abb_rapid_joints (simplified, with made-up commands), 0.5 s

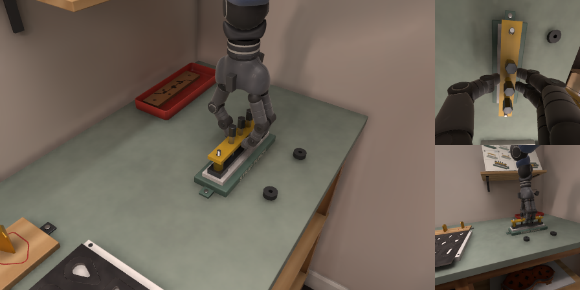R joints 134 34 -130 103 -73 33 -49, 753 -262 938, -4 -1 -100, -94 -33 4, 26, tips 0 -24 176, 15 24 178, -15 24 178. Torso joints 465. Base. Camera 297 172 1403, 60 -50 -62, -61 -79 4
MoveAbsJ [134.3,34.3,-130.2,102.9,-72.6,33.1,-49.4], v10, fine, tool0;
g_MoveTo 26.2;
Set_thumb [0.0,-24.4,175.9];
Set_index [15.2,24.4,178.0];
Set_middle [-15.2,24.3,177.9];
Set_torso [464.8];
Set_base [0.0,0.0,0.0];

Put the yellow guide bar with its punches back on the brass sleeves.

g_MoveTo 42.3;
Set_thumb [0.0,-32.9,176.1];
Set_index [15.2,31.6,178.2];
Set_middle [-15.2,31.6,178.1];
